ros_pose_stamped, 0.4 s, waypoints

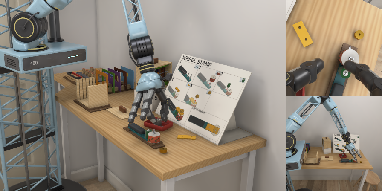R 739 145 92, 41 -8 -91, 9 -99 13, 37, tips 0 -31 176, 30 125 157, 0 29 178, -30 125 157. Base. Camera 1678 -856 609, -68 67 -30, 70 72 0
pose: {position: {x: 0.7393, y: 0.1455, z: 0.0922}, orientation: {x: 0.975, y: 0.058, z: 0.209, w: 0.054}}
gripper: {position: 0.0367}
thumb: {thumb_x: 0.0000, thumb_y: -0.0311, thumb_z: 0.1756}
index: {index_x: 0.0303, index_y: 0.1247, index_z: 0.1568}
middle: {middle_x: 0.0000, middle_y: 0.0289, middle_z: 0.1783}
ring: {ring_x: -0.0303, ring_y: 0.1247, ring_z: 0.1569}
base: {forward: 0.0000, left: 0.0000, turn_left: 0.000}

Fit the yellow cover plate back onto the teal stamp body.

pose: {position: {x: 0.7829, y: 0.2000, z: 0.1012}, orientation: {x: 0.972, y: 0.222, z: 0.071, w: 0.031}}
thumb: {thumb_x: 0.0000, thumb_y: -0.0305, thumb_z: 0.1755}
index: {index_x: 0.0303, index_y: 0.1247, index_z: 0.1572}
middle: {middle_x: 0.0000, middle_y: 0.0284, middle_z: 0.1783}
ring: {ring_x: -0.0303, ring_y: 0.1251, ring_z: 0.1571}
